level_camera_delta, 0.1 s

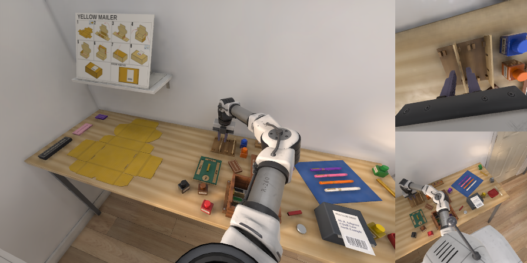R 140 599 626, 0 100 0, 96 0 -29, 24. Base. Camera 654, 0 65 76, 100 0 0

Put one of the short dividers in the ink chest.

R499516500500500500500 B500500500
